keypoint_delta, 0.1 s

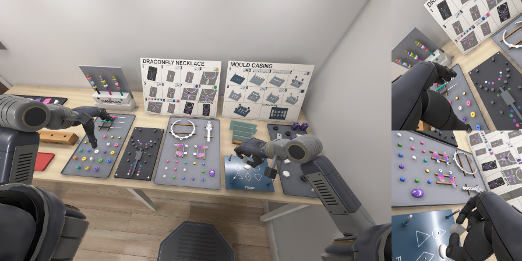R 197 563 277, 0 100 -1, -72 0 69, 8, tips 18 30 107, 18 62 108, 6 45 64, -10 42 57, -22 41 52. L -333 433 328, 0 100 0, -9 0 -100, 96, tips 15 12 123, 21 -106 124, 4 -106 125, -13 -107 122, -28 -104 102. Base. Camera 664, 0 79 61, 100 0 0

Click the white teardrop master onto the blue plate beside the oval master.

R494548505495500510503500493t500506497i502491496m500500499r500500499l500501499 L500500500 B500500500
